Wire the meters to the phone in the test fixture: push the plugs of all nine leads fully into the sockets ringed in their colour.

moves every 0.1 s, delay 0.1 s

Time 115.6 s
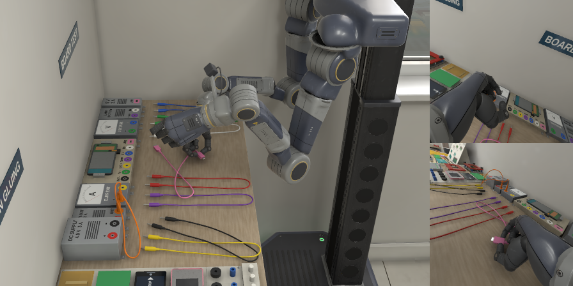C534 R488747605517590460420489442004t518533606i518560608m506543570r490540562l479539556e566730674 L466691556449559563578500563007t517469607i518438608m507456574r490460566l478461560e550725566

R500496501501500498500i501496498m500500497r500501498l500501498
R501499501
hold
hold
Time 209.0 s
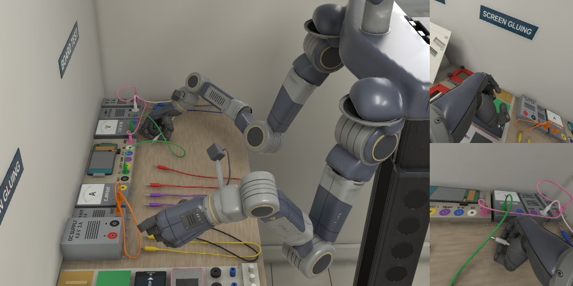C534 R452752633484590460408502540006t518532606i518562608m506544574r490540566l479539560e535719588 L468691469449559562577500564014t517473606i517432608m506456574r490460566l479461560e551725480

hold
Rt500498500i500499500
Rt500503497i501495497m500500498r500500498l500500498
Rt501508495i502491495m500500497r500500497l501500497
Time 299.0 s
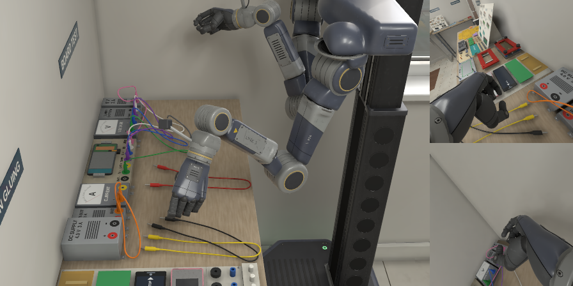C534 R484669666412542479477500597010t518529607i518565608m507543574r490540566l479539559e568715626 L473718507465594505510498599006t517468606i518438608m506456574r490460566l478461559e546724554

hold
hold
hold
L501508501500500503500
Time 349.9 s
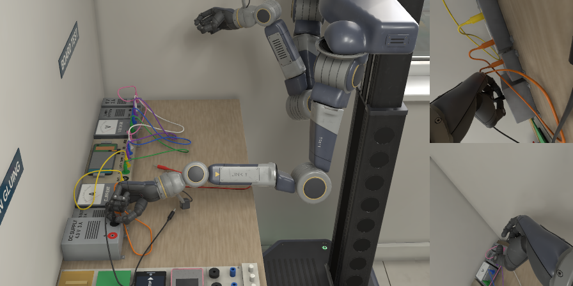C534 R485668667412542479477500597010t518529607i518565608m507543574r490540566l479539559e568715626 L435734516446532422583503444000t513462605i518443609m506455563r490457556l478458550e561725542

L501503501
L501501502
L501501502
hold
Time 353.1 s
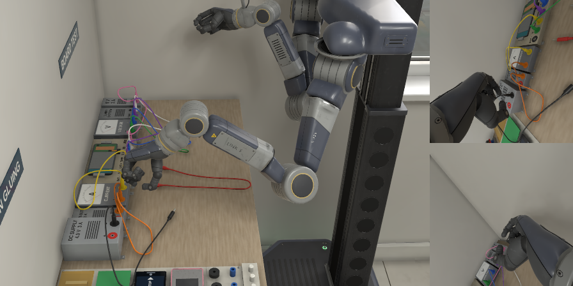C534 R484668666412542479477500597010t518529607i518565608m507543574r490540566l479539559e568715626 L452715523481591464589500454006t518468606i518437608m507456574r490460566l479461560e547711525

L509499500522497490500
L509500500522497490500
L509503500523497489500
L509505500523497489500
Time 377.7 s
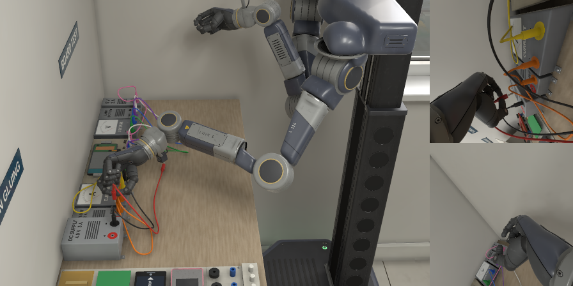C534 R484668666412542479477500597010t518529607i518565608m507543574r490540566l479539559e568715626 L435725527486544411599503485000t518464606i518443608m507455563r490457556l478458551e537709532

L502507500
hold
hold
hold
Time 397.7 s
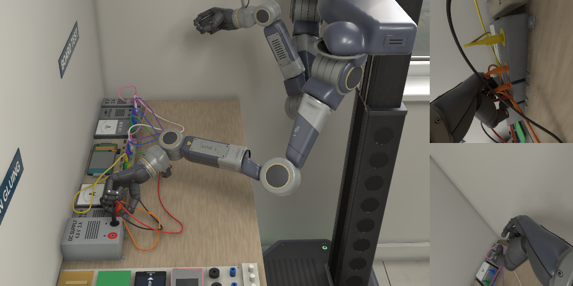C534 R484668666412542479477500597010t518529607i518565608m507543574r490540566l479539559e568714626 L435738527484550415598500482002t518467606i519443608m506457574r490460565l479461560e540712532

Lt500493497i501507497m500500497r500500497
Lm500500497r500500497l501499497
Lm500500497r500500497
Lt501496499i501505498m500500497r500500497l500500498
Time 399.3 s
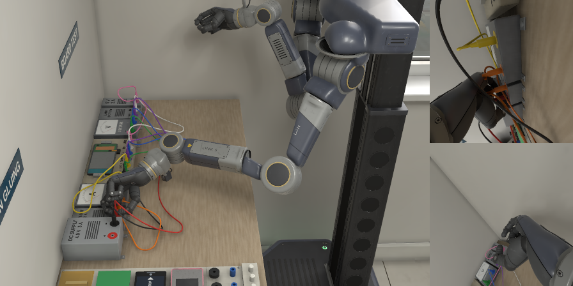C534 R485668667412542479477500597010t518529607i518565608m507543574r490540566l479539559e568715626 L435740527483548414598501481000t513463604i519444608m506455563r490458556l478458551e540713533

L503526498
L503525497
L504524496
L505523497
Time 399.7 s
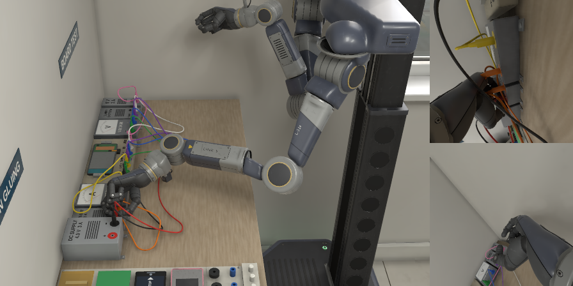C534 R485668667412542479477500597010t518529607i518565608m507543574r490540566l479539559e568715626 L435742527483550415598502481000t512463604i519444607m506455563r490457556l478458551e540713533

L505522498
L505522499
L504522501
L503522501e498499502
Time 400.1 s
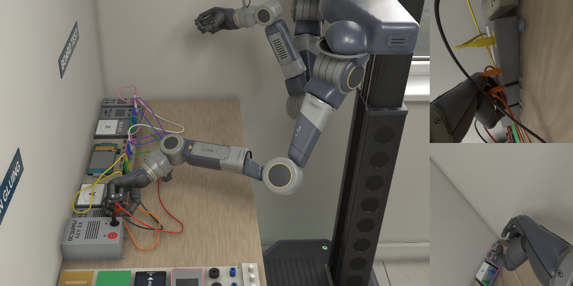C534 R485668667412542479477500597010t518529607i518565608m507543574r490540566l479539559e568715626 L436742527483551416598502481000t512463604i519443608m506455563r490457556l478458551e541713533

L502521501
L502521500
L502521499
hold
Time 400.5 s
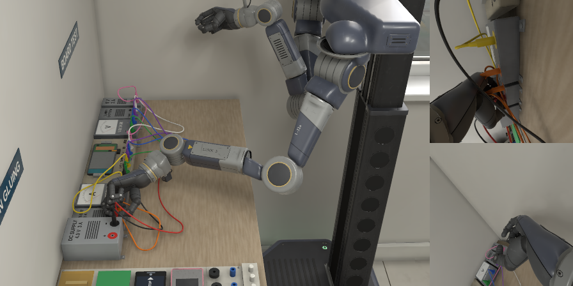C534 R485668667412542479477500597010t518529607i518565608m507543574r490540566l479539559e568715626 L435742527483551416598502481000t513463604i519444608m506455563r490457556l478458551e540712533

L502516499
L501506499
L500501500
hold
L501502500
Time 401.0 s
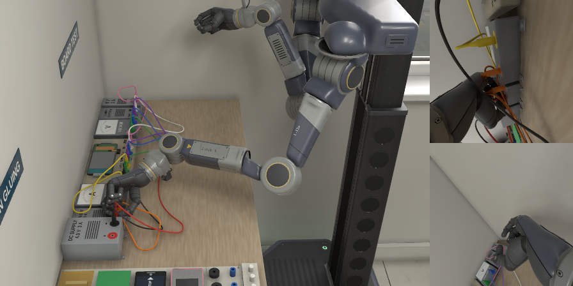C534 R484668666412542479477500597010t518529607i518565608m507543574r490540566l479539559e568715626 L435742527484551416598500482000t514463604i519444608m506455563r490457556l478458551e540712533

hold
hold
L501502500t505480489i504520486r500500501
L501501501t504490496i502509493m500501504r500501504l501502502
L502497507t503503501i500496499m500499507r500502508l500501504
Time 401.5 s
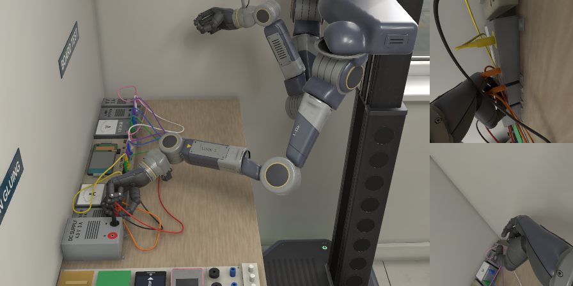C534 R484668666412542479477500597010t518529607i518565608m507543574r490540566l479539559e568714626 L435741527484550415598499481000t515463604i519444608m506456563r490457556l478458551e540712533

L503492513t502508503i498491499m500501510r500501506l500501505
L503484517t501509503i498491500m500500508l500501504
L503478516t500505501i499494501m500500504r500500502l500500502
L502480512i500499500m500500502r500500502l500500502
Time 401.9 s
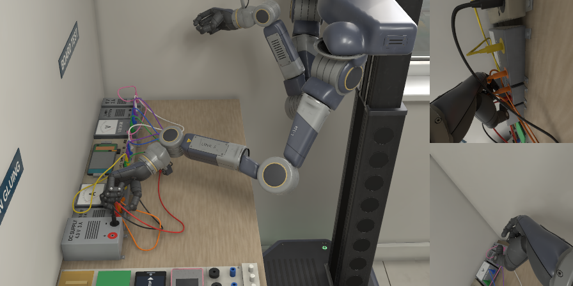C534 R484668666412542479477500597010t518529607i518565608m507543574r490540566l479539559e568714626 L436737531485549414598498482011t517471607i517435608m506456575r490459563l478461557e539712533

L502487507i500501500
Lr500501501
L501498501m500500499r500501501l501500501
hold
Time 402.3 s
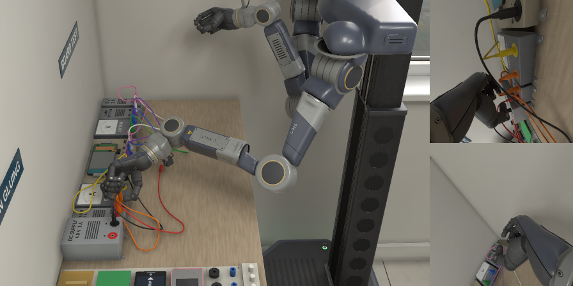C534 R484668666412542479477500597010t518529607i518565608m507543574r490540566l479539559e568714626 L437733533485548414598498481011t517472607i517435608m506457576r490460565l478460558e537711534

hold
L506490504504500499500t500497500i500503500m500500499l500501501
L511480509509499498500t501495498i501504498m500500498r500500499l500501500
L515474514515498497500t500498500i500502500m500500499r499500500l500500501
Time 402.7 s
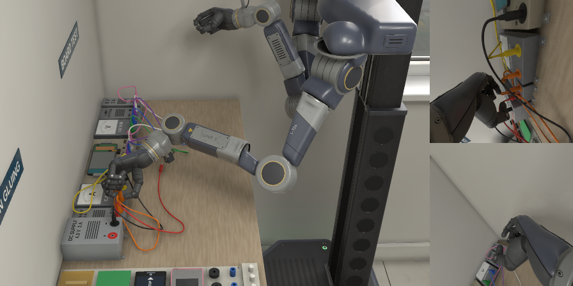C534 R484668666412542479477500597010t518529607i518565608m507543574r490540566l479539559e568714626 L438730534485552416598498482009t517470607i518436608m506457574r490460566l479461559e538711534

L516474518520498497500t501496498i501505498m500500499r500500499l500500499e494495498
L514481521523498496500t500501501i500500501m500500501r500500501l500500501e493495499
L512489521524497496500t500497499i501504499m500500499r500500499l500500499e493497502
L510495521525497496500t499502501i499498501m500500501r500500501l500500501
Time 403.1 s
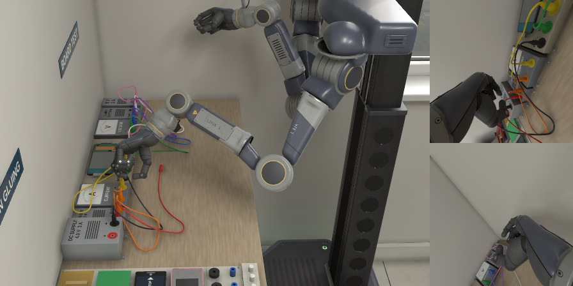C534 R484668666412542479477500597010t518529607i518565608m507543574r490540566l479539559e568715626 L444722543491576435599498484004t518467606i518439607m506457574r490460566l479461560e536710533

L509497520525497497500
L509497520525498497500
L509498520525498497500t500501500
L509498520525497497500
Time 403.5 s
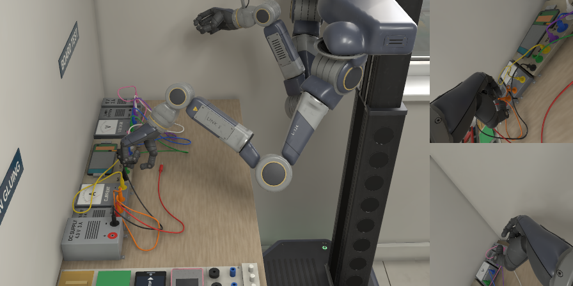C534 R484668666412542479477500597010t518529607i518565608m507543574r490540566l479539559e568714626 L448721553497595468599498487006t517468606i518438608m506457574r490460566l478461560e535711535

L509499520525497497500
L509499519525498497500
L509501519525498498500
L509504520525497498500
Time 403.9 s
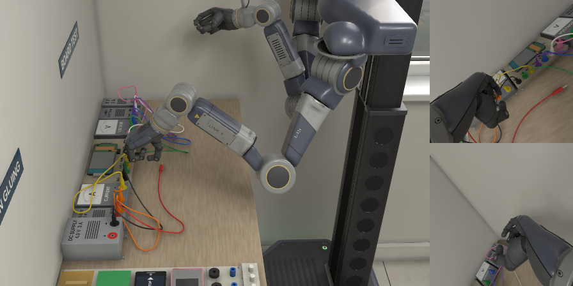C534 R484668666412542479477500597010t518529607i518565608m507543574r490540566l479539559e568714626 L452721562503600505599498490006t517469606i518438608m506457574r490460566l478461560e537713538

L510509521525497498500
L511518522524498498500
L510526521522498498500
L508528518517498499500
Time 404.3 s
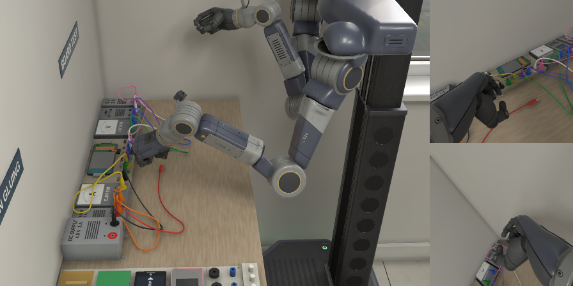C534 R484668666412542479477500597010t518529607i518565608m507543574r490540566l479539559e568714626 L456727573505591541600498493006t517469606i518438608m506457574r490460566l478461560e544720543

L507525514512499500500
L505518509508499500500
L503511505505499500500
L502505503502500500500
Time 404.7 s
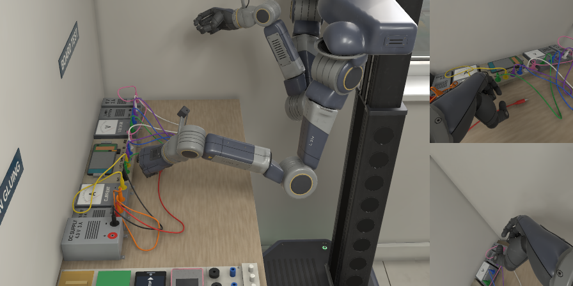C534 R484668666412542479477500597010t518529607i518565608m507543574r490540566l479539559e568714626 L458737579505582557600498495006t517469606i518438608m506457574r490460566l478461560e554725550

hold
hold
hold
L501505510496500500500
L502512521493500501500e503501503
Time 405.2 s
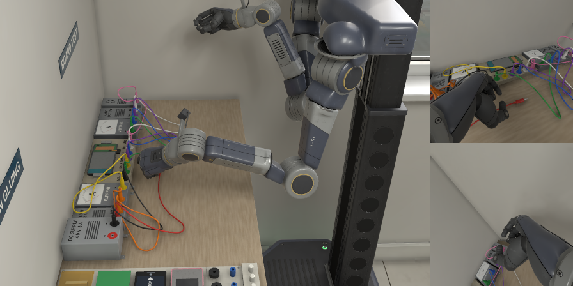C534 R484668666412542479477500597010t518529607i518565608m507543574r490540566l479539559e568714626 L459738580505583556600498494006t517469606i518438608m506457574r490460566l478461560e554726550

L503519532490501501500
L503523535488500501500
L502523526491500501500
L501519513496500501500
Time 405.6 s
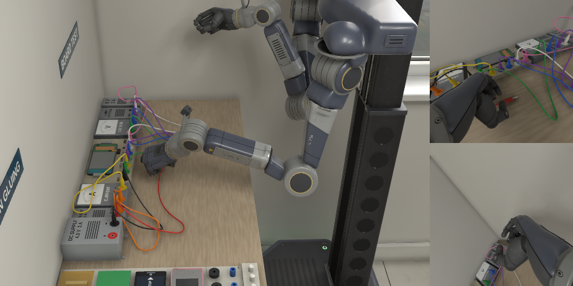C534 R484668666412542479477500597010t518529607i518565608m507543574r490540566l479539559e568715626 L459747592504590544600498494006t517469606i518438608m506457574r490460566l478461560e555726552

L501514504
L501510500
hold
L501501500
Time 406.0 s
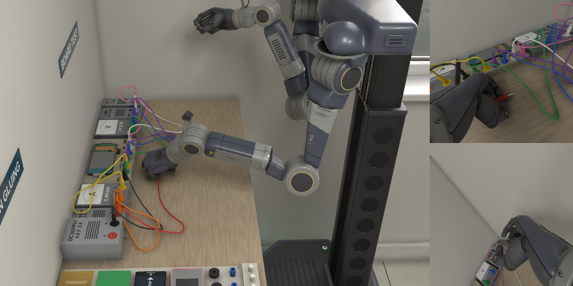C534 R484668666412542479477500597010t518529607i518565608m507543574r490540566l479539559e568715626 L459752593504591542600499494006t517469606i518438607m506457574r490460566l478461560e557727554

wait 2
Lt500496501i500503501
Lt500495500i500504500
Li501505500
Li501505500
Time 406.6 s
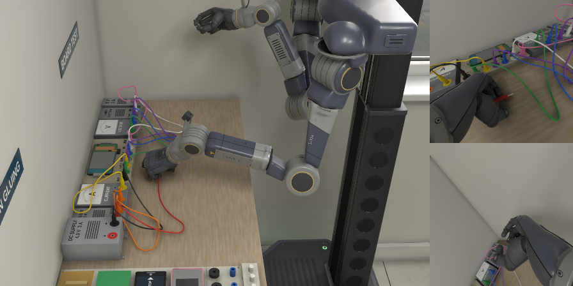C534 R484668666412542479477500597010t518529607i518565608m507543574r490540566l479539559e568715626 L459752593504591542600499494002t518466607i518440608m506457574r490460566l478461560e557727554

Lt500500499i500502499r500500499l501500499
Lt501495496i501506496m500500497r500500497l501500497
Lt501489493i502510493
Lt501490495i502509495m500500497r500500497l501500497
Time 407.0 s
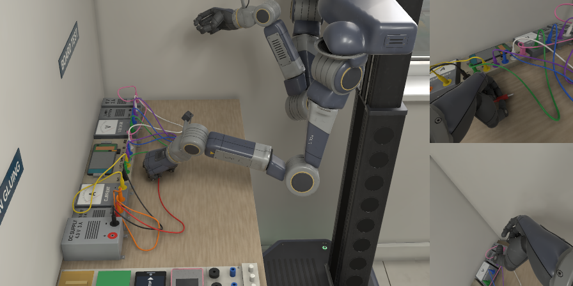C534 R484669666412542479477500597010t518529607i518565608m507543574r490540566l479539559e568715626 L459753593504591542600499494000t518465606i519443607m506457573r490460565l479461559e557727554

L501499501t500494498i501506498m500500497r500500497l501500497
L501495501t500496499i500505499m500500497r500500497
L501491501m500500497r500500497l500500498
L501489500t501495498m500500497r500500497l500500498
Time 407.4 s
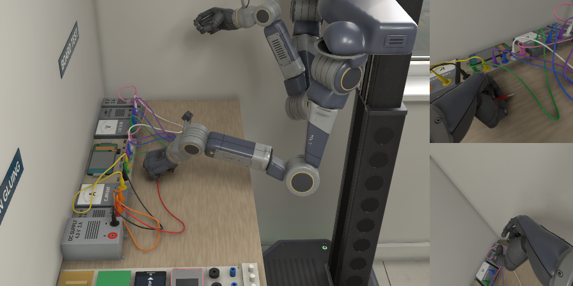C534 R484668666412542479477500597010t518529607i518565608m507543574r490540566l479539559e568715626 L459752593504591542600498494000t517464606i519443607m507457569r490460561l479461555e557727554

L501489500m500500497l500500498
L501491500
L501493501i501505497m500500497r500499498l500499499
hold
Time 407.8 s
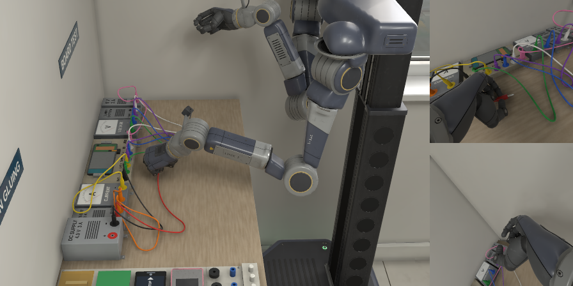C534 R484668666412542479477500597010t518529607i518565608m507543574r490540566l479539559e568715626 L460748593504591542600498494000t518464606i518443608m507457566r490461558l479461553e556727554

L500498501
Lm500499499r499499499l500499499
L501499500
L501497500499500500500
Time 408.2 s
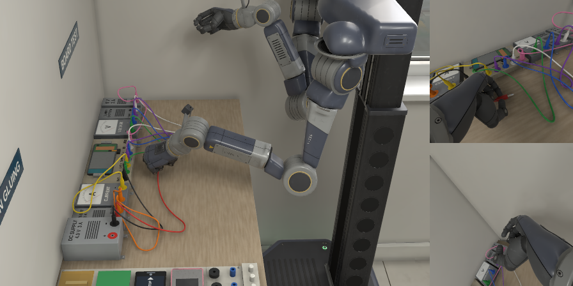C534 R484668666412542479477500597010t518529607i518565608m507543574r490540566l479539559e568715626 L459747593504591542600498494000t518464606i519443607m507456563r490459557l479460552e556727554

L501488499496500500500m500499500r500498499l500499499
L502476498493501501500
L502464497489502501500
L502454496486502502500
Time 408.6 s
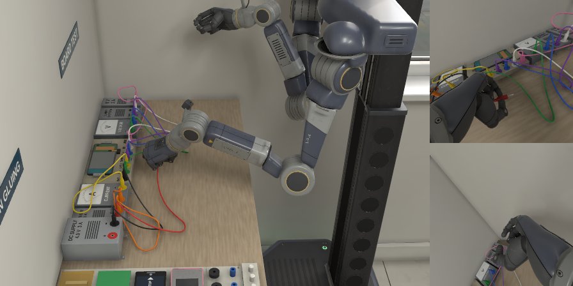C534 R484668666412542479477500597010t518529607i518565608m507543574r490540566l479539559e568715626 L460742592504593537600499494000t518464606i519443607m507455563r490458556l478458551e553726553

L502451495484501502500t501493497i501507497
L503452493484501502500t502492496i502508496e464479487
L503456484483502502500t502490495i502509495
L503463474481502502500t502489494i502510493
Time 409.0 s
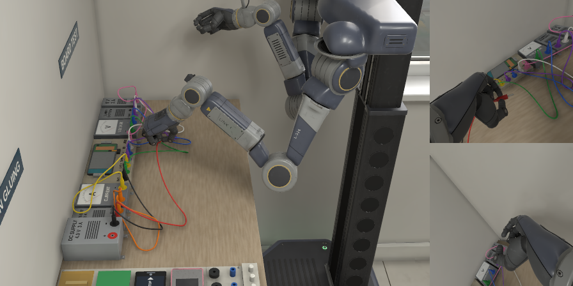C534 R484669666412542479477500597010t518529607i518565608m507543574r490540566l479539559e568715626 L460720588500599512600501492000t518464606i519444607m507455563r490457556l478458551e537717547

L503473466481502503500t502488494i502511493
L504482460482502503500
L504487456482502503500t501490495i502510495
L504490455482502503500t501494497i501506497
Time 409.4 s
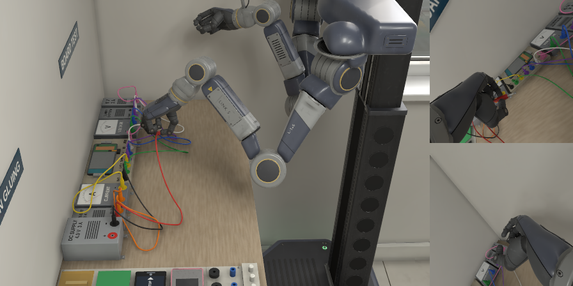C534 R484669666412542479477500597010t518529607i518565608m507543574r490540566l479539559e568715626 L461709571496599484599502488000t518464606i519444607m507455563r490457556l478458551e534712540

L504490456482502504500t501496498i501504497e509496480
L503490456482502504500e512496479
L503490456482502504500
L504491456482502504500
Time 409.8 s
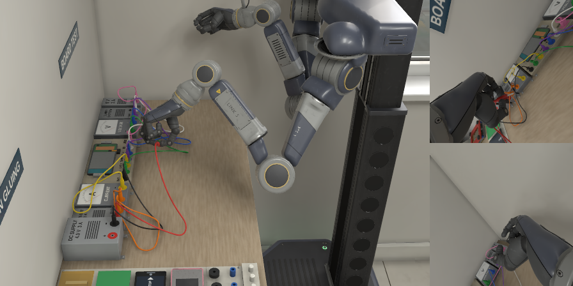C534 R484668666412542479477500597010t518529607i518565608m507543574r490540566l479539559e568714626 L462705553490592462599504485001t518465606i519443607m507455563r490457556l478458551e537711533

L502492456482502504500
L498493455481501504500
L491497456481501505500
L483502458482502505500e518502490
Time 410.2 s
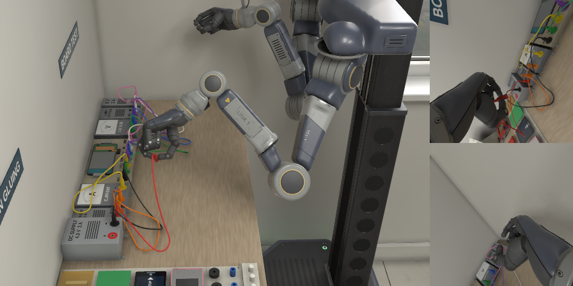C534 R484668666412542479477500597010t518529607i518565608m507543574r490540566l479539559e568715626 L461701532484577439598506481001t518465606i519443607m507455563r490457556l478458551e545712527

L475507461483502505500t500494498i501505498e513500491
L469511465484502505500t500493497i501507497e507499495
L468517470485502505500t501491496i501508496e504501499
L469521475485502506500t502490495i502509495e502502502
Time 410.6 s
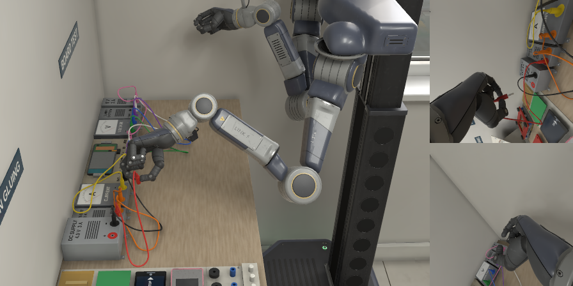C534 R484668666412542479477500597010t518529607i518565608m507543574r490540566l479539559e568714626 L449704511477555420597507477000t518464606i519444607m507455563r490457556l478458551e551712524

L475528484486502506500t501489494i502510494
L481534493488502505500t501488494i502512493
L487531498490501504500
L492523500493501503500t502487493i502513492
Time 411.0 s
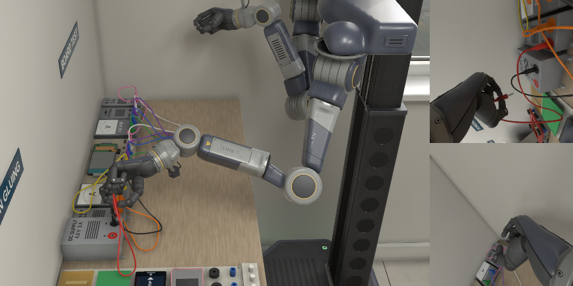C534 R484668666412542479477500597010t518529607i518565608m507543574r490540566l479539559e568715626 L439715504472539412596509473000t518464606i520443607m507455563r490457556l478458551e552714526

L496514501496501502500t502489494i499511493
L499507501t502493497i499507496
Lt501495498i501506497
L501499501
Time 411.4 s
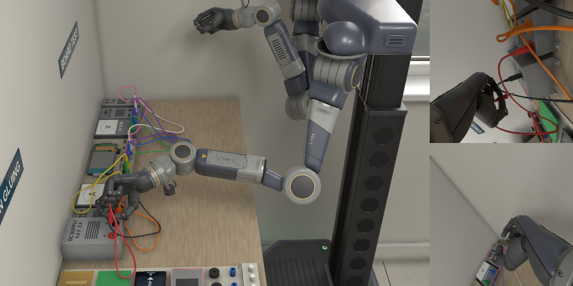C534 R484668666412542479477500597010t518529607i518565608m507543574r490540566l479539559e568715626 L436722504470532410595510472000t518464606i519444608m507455563r490457556l478458551e552716530

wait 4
L501498501
hold
L501498501
hold
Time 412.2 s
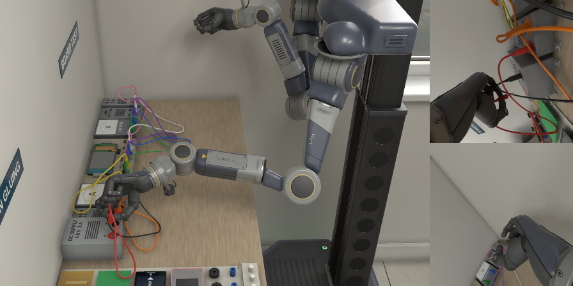C534 R484668666412542479477500597010t518529607i518565608m507543574r490540566l479539559e568715626 L436722504470532410595510472000t518464606i519444608m507455563r490457556l478458551e552716529

hold
L501503501499500498500
L501508501499500496500
L500510501499501495500
L500510501500501495500
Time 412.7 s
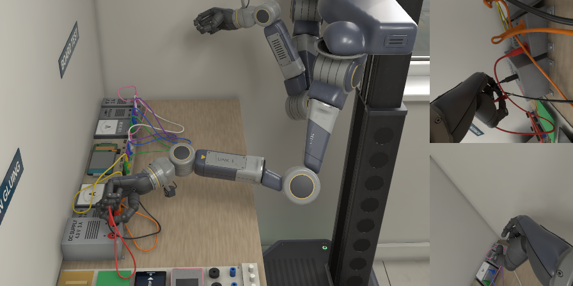C534 R484668666412542479477500597010t518529607i518565608m507543574r490540566l479539559e568715626 L436725504471532410596505471000t518464606i519444608m507455563r490457556l478458551e552716529

L500508501500500496500
L501505501
L501504501500500499500
L501504501
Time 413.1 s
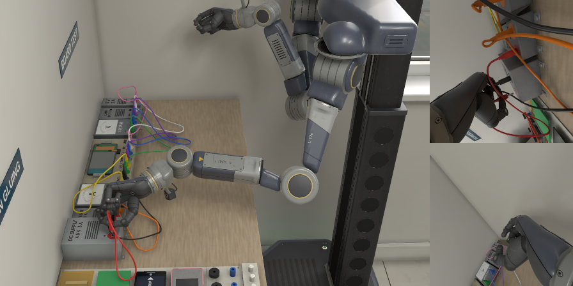C534 R484668666412542479477500597010t518529607i518565608m507543574r490540566l479539559e568715626 L436728504473533410596501471000t518464606i519444608m507455563r490457556l478458551e551716529

L501503503
L502501504
L501500501
L500500498
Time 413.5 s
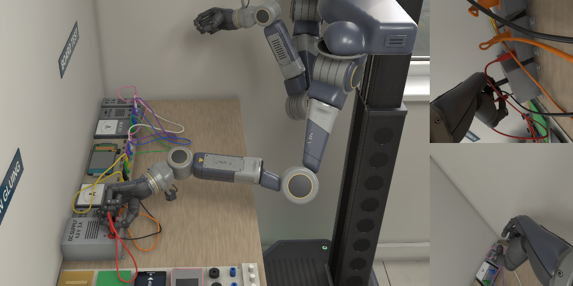C534 R484668666412542479477500597010t518529607i518565608m507543574r490540566l479539559e568715626 L436729504473533410596501471000t518464606i519444608m507455563r490457556l478458551e551716530

L500501499
L502501502
L502501502
L502501501
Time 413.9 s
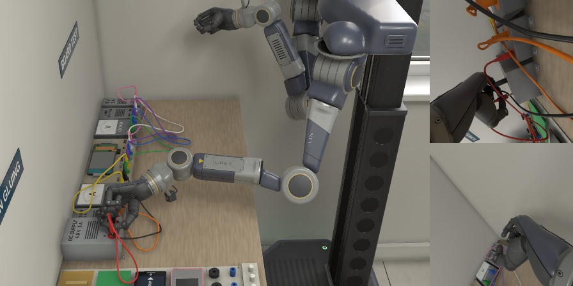C534 R484668666412542479477500597010t518529607i518565608m507543574r490540566l479539559e568715626 L436730504473534410596501471000t518464606i519444608m507455563r490457556l478458551e551716530

Lt500492496i501508496
Lt501491495i502509495
Lt501489494i502510494
Lt501488494i502511494
